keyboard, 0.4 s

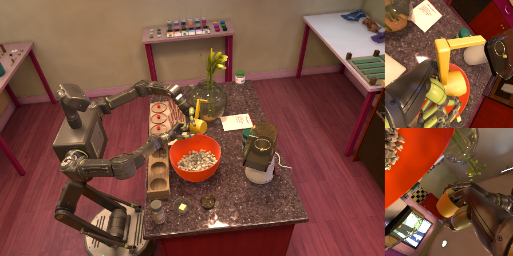R -67 1075 1173, 98 -13 -16, 17 9 98, 30, tips 15 24 124, 23 70 125, 6 70 125, -10 40 66, -21 39 59. L -43 1063 1217, 29 50 -82, -50 -65 -57, 68, tips 15 -7 125, 21 -89 126, 4 -90 126, -13 -91 122, -27 -87 110. Base. Camera 2267, -5 66 75, 100 7 0

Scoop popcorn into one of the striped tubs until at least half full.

R> a47 f6 s4 i2 j3 z12 thumb 0 -3 0 index 0 3 0 middle 0 3 0 L> x14
